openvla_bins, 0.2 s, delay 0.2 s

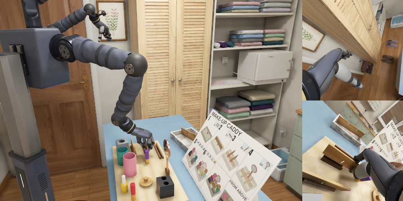R -22 249 1082, 18 96 23, 97 -21 11, 0, tips 14 40 123, 23 52 125, 7 53 125, -10 44 56, -22 41 51. L -329 -433 1493, 3 95 32, -49 29 -82, 96, tips 15 12 123, 21 -106 124, 4 -106 125, -13 -107 122, -28 -104 102. Base. Camera 632, -3 -95 -32

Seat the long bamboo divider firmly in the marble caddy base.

127 133 129 128 126 127 0 128 128 128 128 128 128 128 128 128 128 128 128 128 128 128 128 128 128 128 128 128 255 128 128 128 128 128 128 128 128 128 128 128 128 128 128 128 128 128 128
